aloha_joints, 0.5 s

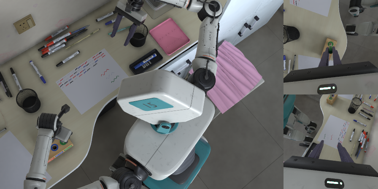R joints 99 66 -87 94 -56 84 -63, 457 -249 962, -2 55 -84, 100 4 0, 60. L joints 118 57 -113 119 -76 84 -19, 387 247 895, -1 0 -100, -98 -21 0, 14. Torso joints 278. Base. Camera 15 337 2335, 14 -30 -94, -80 -60 7
[2.064, 0.995, -1.976, 2.084, -1.330, 1.463, -0.340, 0.11, 1.719, 1.146, -1.527, 1.641, -0.981, 1.473, -1.092, 0.47, 0.278, 0.000, 0.000, 0.000]

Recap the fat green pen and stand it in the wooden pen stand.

[2.055, 0.993, -2.012, 2.093, -1.357, 1.424, -0.335, 0.27, 1.719, 1.146, -1.527, 1.640, -0.981, 1.472, -1.092, 0.47, 0.278, 0.000, 0.000, 0.000]
